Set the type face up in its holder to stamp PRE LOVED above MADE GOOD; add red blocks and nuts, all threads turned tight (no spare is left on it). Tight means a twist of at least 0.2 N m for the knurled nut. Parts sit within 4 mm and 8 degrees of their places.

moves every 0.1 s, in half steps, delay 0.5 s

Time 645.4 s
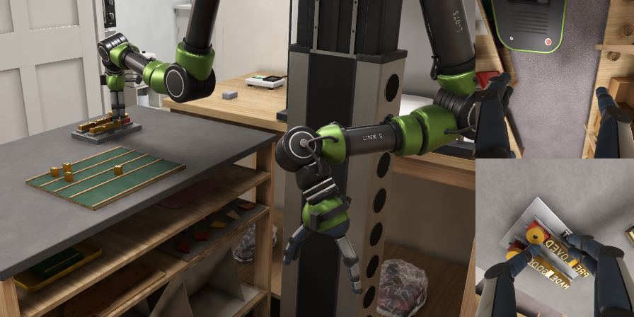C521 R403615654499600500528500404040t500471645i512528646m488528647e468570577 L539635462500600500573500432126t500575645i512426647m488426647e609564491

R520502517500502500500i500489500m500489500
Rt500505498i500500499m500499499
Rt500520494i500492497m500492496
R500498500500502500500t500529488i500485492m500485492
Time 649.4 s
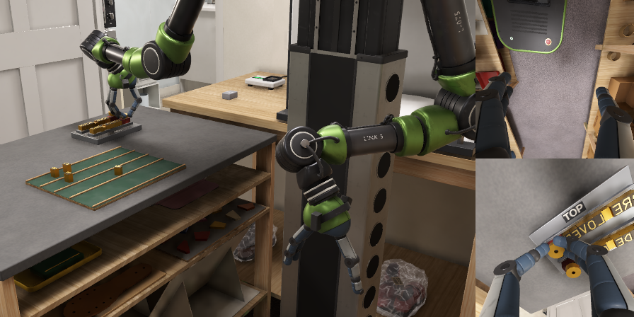C521 R407616660501600500409500458012t500484644i512506643m488519646e452559593 L539635461500600500573500432126t500575645i512426647m488426647e609564491

hold
R500500500500500500500
hold
hold
R500500502
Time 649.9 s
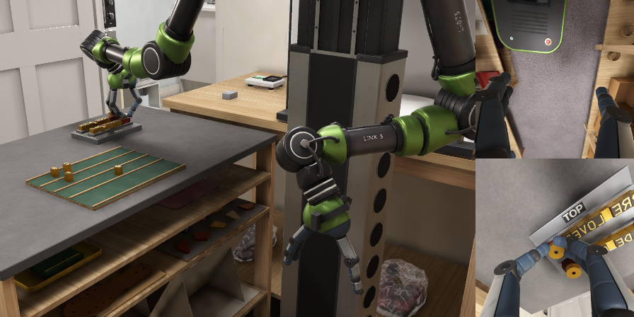C521 R407616660501600499410500457011t500485643i512505642m488520646e452559593 L539635461500600500573500432126t500575645i512426647m488426647e609564491

Rt500522489i500500501m500469485
R500500500500500500500
hold
hold
hold
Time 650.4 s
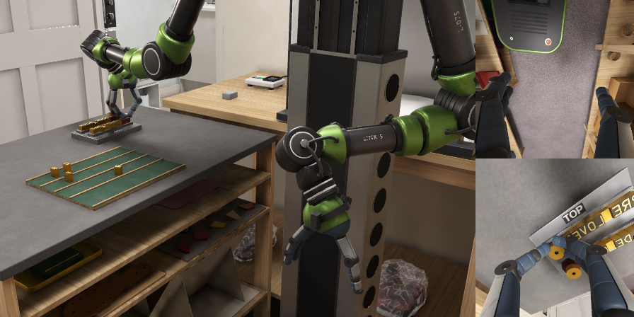C521 R407616660500600499410500457010t500485643i512505643m488520646e452560592 L539635461500600500573500432126t500575645i512426647m488426647e609564491

Rt500514494m500480492
Rt500502499m500496499
Rt500499500i500501500m500501500
Rt500498500i500503500m500502500
Rt500497500i500505500m500503500
Rt500495500i500510501m500504500
Rt500492501i500517503m500505500
Rt500494502i500518503m500501500
Rt500497501i500510502m500499500
Rt500499501i500503501
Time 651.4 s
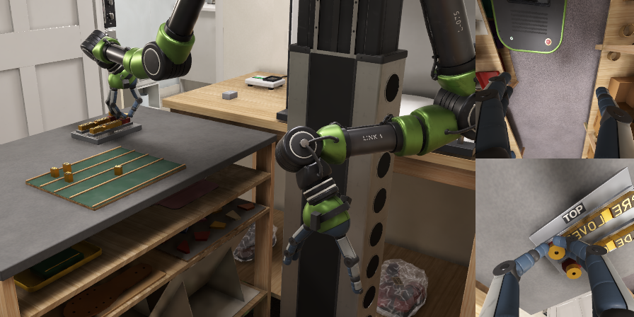C521 R407616660500600499410500457017t500481643i512508643m488523646e452560592 L539635461500600500573500432126t500575645i512426647m488426647e609564491

hold
hold
hold
R496494504502472502500
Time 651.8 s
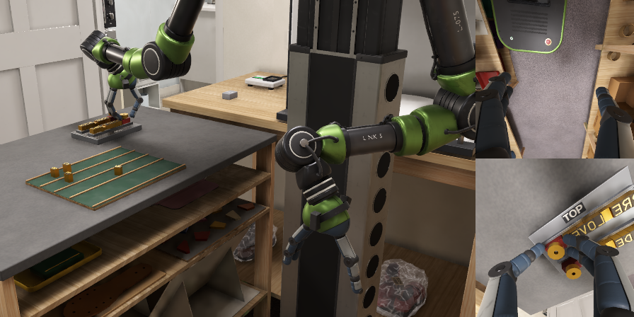C521 R407616660500600499410500457033t500475645i512524646m488525647e452559592 L539635462500600500573500432126t500575645i512426647m488426647e609564491

R492490508502440502500
R492490508502414502500
R496494504502406500500
R500496500502404500500
R502498500502404500500
R504498500500404500500
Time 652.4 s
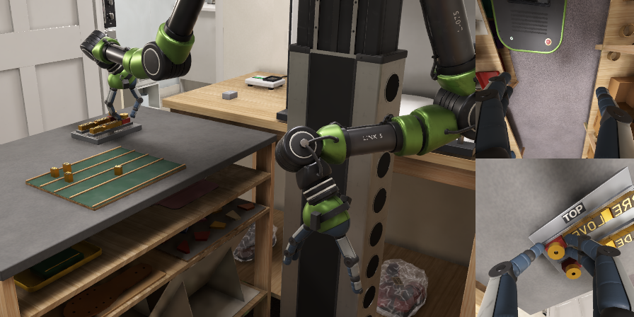C521 R406616661500600499413500451032t500475645i512524646m488524647e453561591 L539635462500600500573500432126t500575645i512426647m488426647e609564491

R502498500500404500500
R502498500500404500500
R502498500502410502500t500504500i500496500m500496500
R504500500502436502500t500512500i500489500m500488500
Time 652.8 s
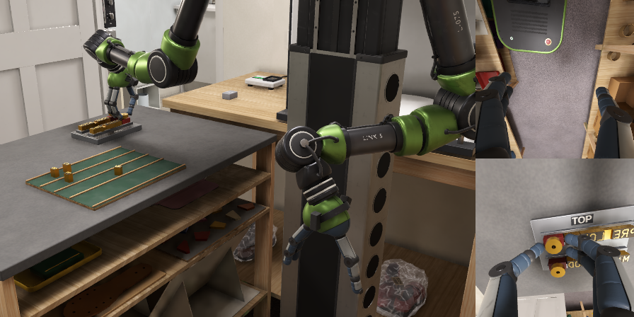C521 R405615661500600500451500413032t500475645i512524646m488524647e459565585 L539635461500600500573500432126t500575645i512426647m488426647e609564491

R504502500502466502500t500504500i500498500m500498500
Rt500507497i500495498m500495498
Rt500516492i500490495m500490495
Rt500525487i500481492m500482492
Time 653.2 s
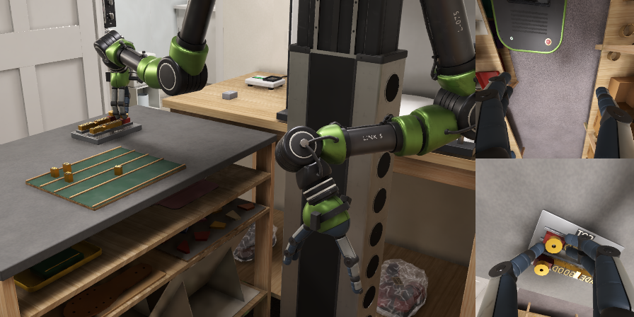C521 R405615661501600499505499400032t500475645i512524646m488524647e465568581 L539635461500600500573500432126t500575645i512426647m488426647e609564491

Rt500525487m500482492
R502498496498504500500t500525488i500481493m500482493
Rm500482493
R502498496500506500500i500481492
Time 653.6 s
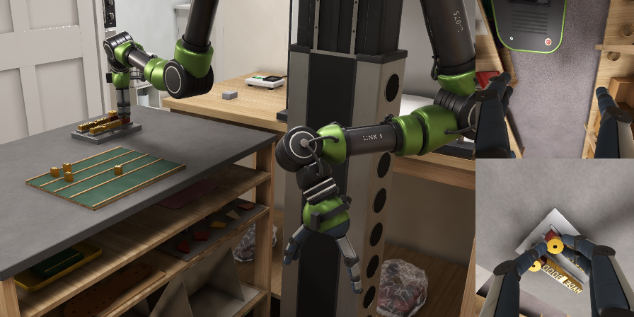C521 R406616662500600500527501404019t500481644i512517645m488517645e467569580 L539635462500600500573500432126t500575645i512426647m488426647e609564491

R502498496500508500500
R502498496500516500500
R502498496500522498500
R502498496500532498500
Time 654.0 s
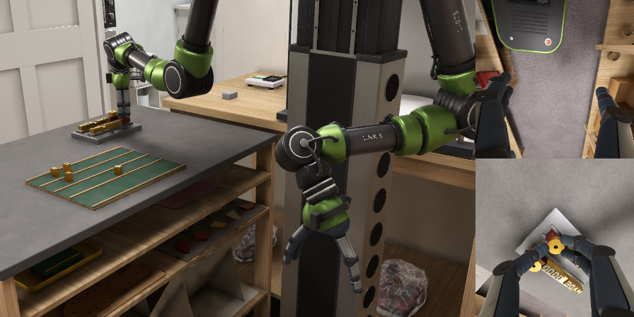C521 R405616662500600500526500403016t500483643i512516645m488516645e467569581 L539635462500600500573500432126t500575645i512426647m488426647e609564491

R502498496500542500500
R502498494500548500500
R502498494500552500500
R500500494500552500500
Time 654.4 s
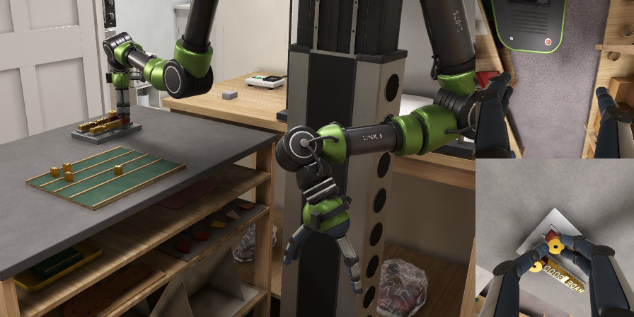C521 R405616662500600500521500402016t500483643i512516645m488515645e466568581 L539635462500600500573500432126t500575645i512426647m488426647e609564491

R498502496498552500500t500523489i500483493m500480491
R498506496498552500500t500520490m500482492
R500508498498554500500i500484493m500483493
R500508498498554500500
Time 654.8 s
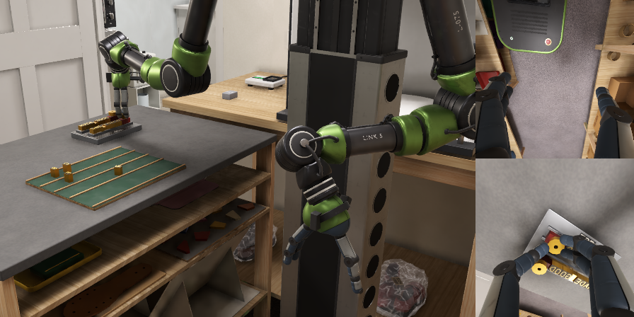C521 R406615662500600500499500400015t500483643i512515645m488516645e464568582 L539635462500600500573500432126t500575645i512426647m488426647e609564491

R500508498500550500500
R500508498500536498500
R500508498500522498500
hold
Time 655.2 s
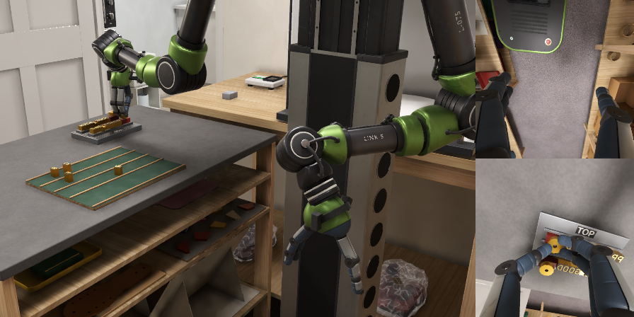C521 R406614662500600500471500404009t500487642i512513644m488514644e461566584 L539635461500600500573500432126t500575645i512426647m488426647e609564491

hold
hold
R500500500500500500500
hold
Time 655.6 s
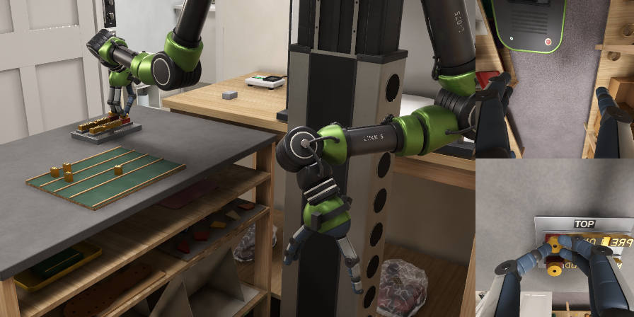C521 R406614662500600501449500414009t500487642i512513644m488514645e458564586 L539635461500600500573500432126t500575645i512426647m488426647e609564491

hold
hold
R500500500500500500500
hold
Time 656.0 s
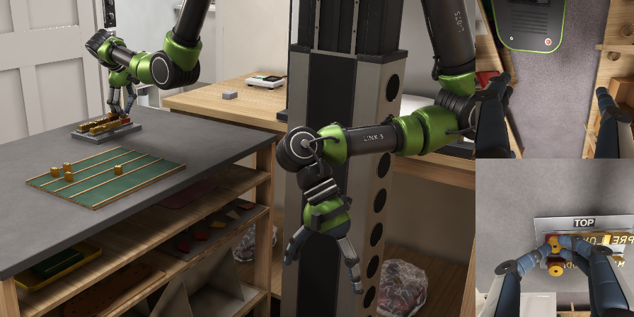C521 R406614662500600501449501414009t500487642i512513645m488514645e458564586 L539635461500600500573500432126t500575645i512426647m488426647e609564491

hold
hold
R500500500500500500500
hold
hold
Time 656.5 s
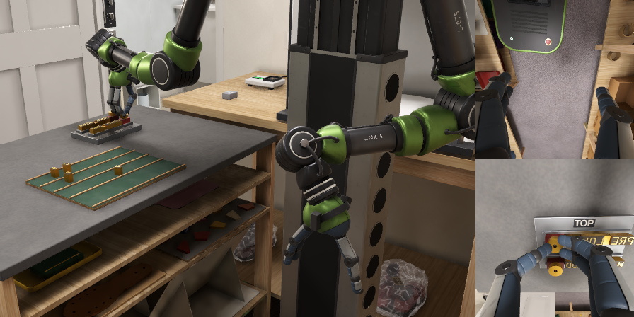C521 R406614662500600500450500414009t500487642i512513645m488514645e458564586 L539635461500600500573500432126t500575645i512426647m488426647e609564491

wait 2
Rt500514493i500489495m500488495
Rt500501500i500500499m500500499
Rt500490503i500510502m500509502
Rt500487504i500512502m500511502
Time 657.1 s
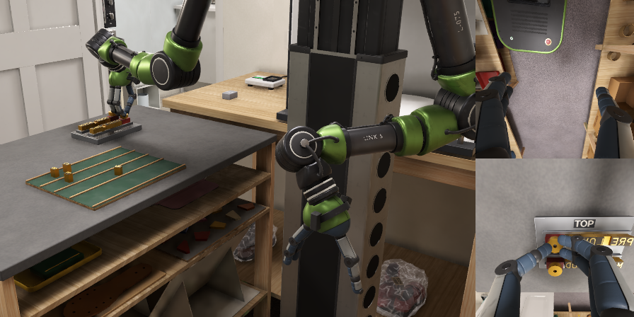C521 R406614662500600500450500413010t500487642i512513645m488514645e458564586 L539635461500600500573500432126t500575645i512426647m488426647e609564491

R502500500t500485504i500512502m500511502
Rt500488503i500505501m500505501
Rt500497500i500501500m500501500
Rt500502499
hold
Rt500502500
hold
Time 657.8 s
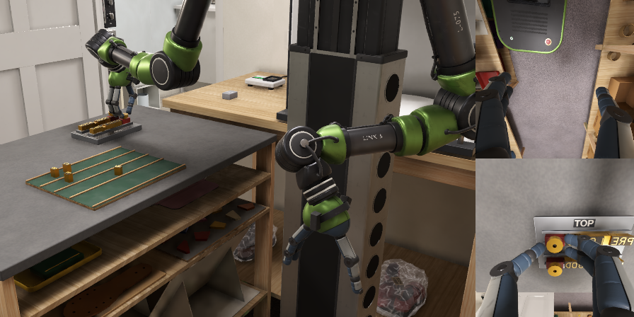C521 R406615662500600500450500413035t500473646i512525646m488525647e458564586 L539635462500600500573500432126t500575645i512426647m488426647e609564491

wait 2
R500488498500508500500t500492500i500508500m500508500
R500474496500510500500t500484500i500516500m500516500
R500450496t500477500i500523500m500523500
R498430494500502502500t500474500i500526500m500526500
R494416484500494502500t500473500i500528500m500526500
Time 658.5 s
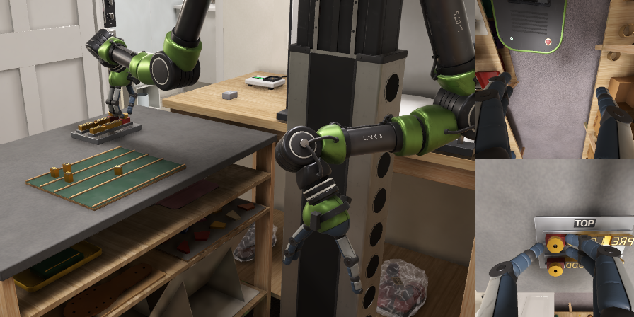C521 R406614662500600500450500414033t500474646i512525646m488525646e458564586 L539635462500600500573500432126t500575645i512426647m488426647e609564491

R487410468500484500500t500473499i500523500m500523500
R476410443500472500500i500514500m500514500
R464414419500462498500i500511499m500512499
R451432395498450500500
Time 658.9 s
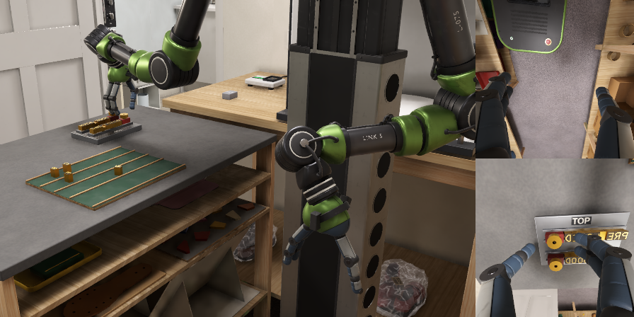C521 R405606661500600500446500416086t500448646i512551647m488551647e457564587 L539635462500600500573500432126t500575645i512426647m488426647e609564491

R445452377498442500500
R442474372498438500500
R445488375500440500500
R453496393500448500500
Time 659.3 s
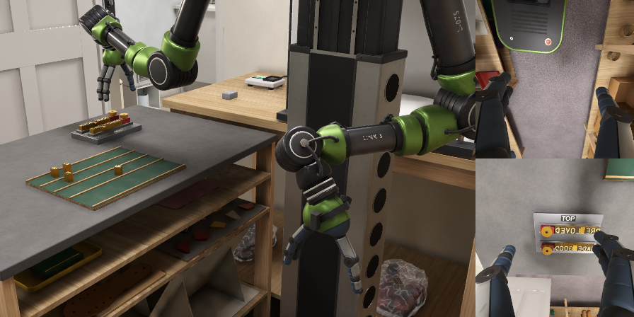C521 R402593654500600501458500409126t500426645i512570647m488570647e457565584 L539635462500600500573500432126t500575645i512426647m488426647e609564491

R462498415500458500500
R474498443498472500500
R485500464498482500500
hold
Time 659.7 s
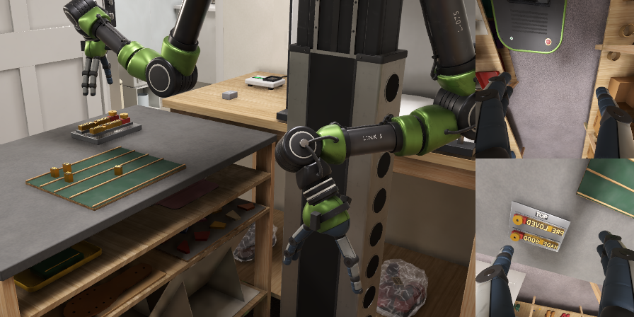C521 R392587633500600500491500400126t500425645i512574646m488575646e458567575 L539635461500600500573500432126t500575645i512426647m488426647e609564491

hold
hold
hold
hold
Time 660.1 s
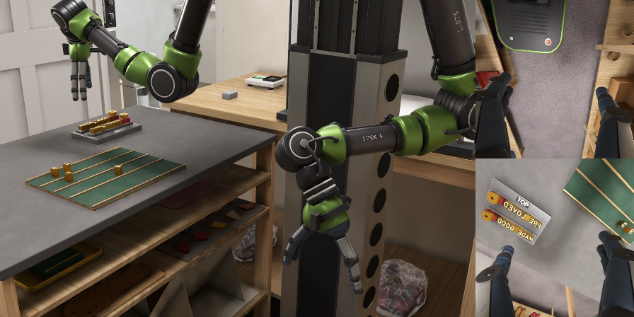C521 R387587621501600500511500401126t500425645i512574646m488575646e459568571 L539635461500600500573500432126t500575645i512426647m488426647e609564491

hold
hold
hold
hold
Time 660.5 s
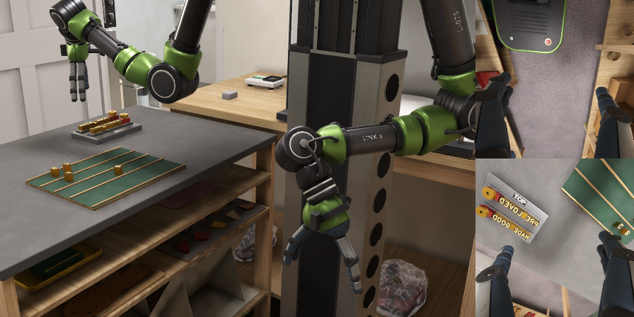C521 R386587620500600500513500401126t500425645i512574646m488575646e459568570 L539635461500600500573500432126t500575645i512426647m488426647e609564491

hold
hold
hold
hold
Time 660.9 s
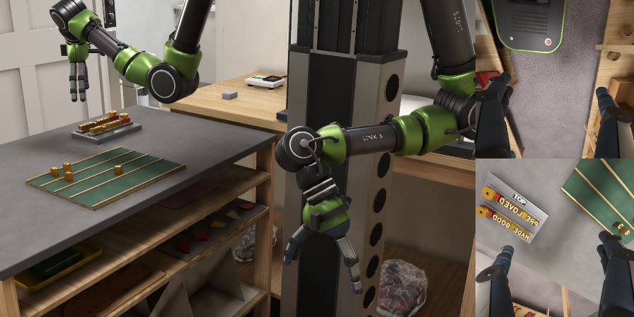C521 R386587620500600500513500401126t500425645i512574646m488575646e459568570 L539635461500600500573500432126t500575645i512426647m488426647e609564491

hold
hold
hold
hold
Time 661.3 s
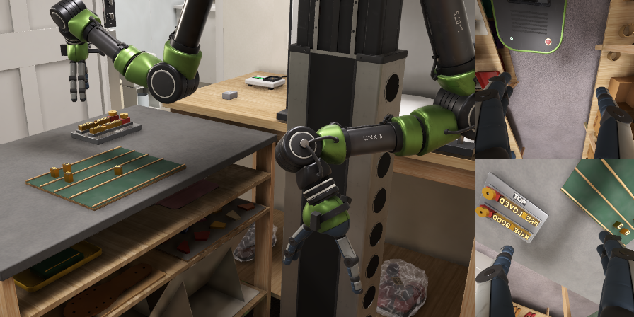C521 R386587620500600500513500401126t500425645i512574646m488575646e459568570 L539635461500600500573500432126t500575645i512426647m488426647e609564491

done
